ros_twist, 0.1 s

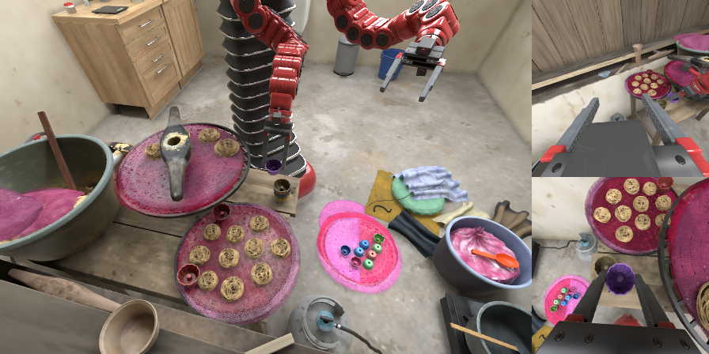R 503 -306 806, 34 -37 -87, -73 -68 0, 52. L 664 -31 1045, 35 -85 -40, -93 -37 -4, 80. Camera 965 -597 1353, -58 33 -74, 52 85 -3

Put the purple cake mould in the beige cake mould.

right_twist: {linear: {x: 0.116, y: 0.006, z: -0.032}, angular: {x: 0.00, y: 0.00, z: 0.00}}
right_gripper: {position: 0.049}
left_twist: {linear: {x: 0.000, y: 0.001, z: 0.000}, angular: {x: 0.00, y: 0.00, z: 0.00}}
left_gripper: {position: 0.080}
